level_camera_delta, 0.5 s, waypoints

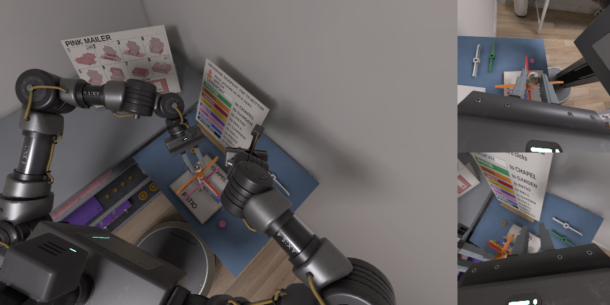R 61 627 264, 5 82 57, 100 0 -10, 22. L -90 668 228, 35 70 -62, -87 0 -49, 27. Base. Camera 961, 2 92 38, 100 -2 0

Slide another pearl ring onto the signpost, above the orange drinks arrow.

R500500500500501500500 L500542500501501501473 B500500500
